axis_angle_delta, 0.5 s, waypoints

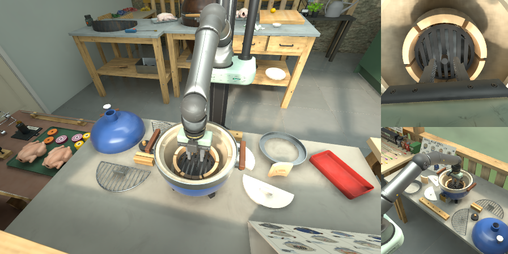R 724 5 125, 0 0 -100, -1 100 0, 36. Base. Camera 1109 106 644, -70 -21 -68, -25 97 -4

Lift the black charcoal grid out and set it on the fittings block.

position: 0.0 0.0 -1.8
